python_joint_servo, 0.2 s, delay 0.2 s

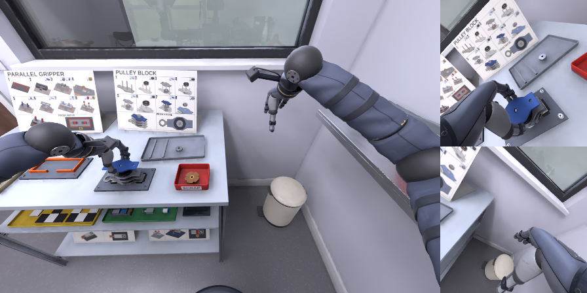R joints 88 29 -64 92 -124 95 -126, 619 -112 203, 0 0 -100, 100 0 0, 96, tips 15 -12 123, 21 106 124, 4 106 125, -13 107 122, -28 104 102. L joints 92 90 -89 126 65 -65 48, 457 389 86, 0 0 -100, -99 -12 0, 53, tips 15 -12 125, 24 -80 125, 7 -80 125, -10 -42 56, -22 -41 51. Torso joints 631. Base. Camera 134 9 490, 74 8 -66, 11 -99 0
right.servo_j([1.529, 0.502, -1.115, 1.611, -2.160, 1.659, -2.199])
right.gripper.move(0.096)
right.move_thumb(0.015, -0.012, 0.123)
right.move_index(0.021, 0.106, 0.124)
right.move_middle(0.004, 0.106, 0.125)
right.move_ring(-0.013, 0.107, 0.122)
right.move_little(-0.028, 0.104, 0.102)
left.servo_j([1.598, 1.575, -1.562, 2.196, 1.128, -1.141, 0.837])
left.gripper.move(0.053)
left.move_thumb(0.015, -0.012, 0.125)
left.move_index(0.024, -0.080, 0.125)
left.move_middle(0.007, -0.080, 0.125)
left.move_ring(-0.010, -0.042, 0.056)
left.move_little(-0.022, -0.041, 0.051)
torso.move(0.631)
base.move(0.000, 0.000, 0.000)

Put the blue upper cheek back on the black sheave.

left.servo_j([1.576, 1.576, -1.576, 2.197, 1.101, -1.114, 0.852])
left.gripper.move(0.039)
left.move_thumb(0.016, -0.030, 0.123)
left.move_index(0.023, -0.071, 0.124)
left.move_middle(0.006, -0.070, 0.123)
left.move_little(-0.021, -0.041, 0.052)
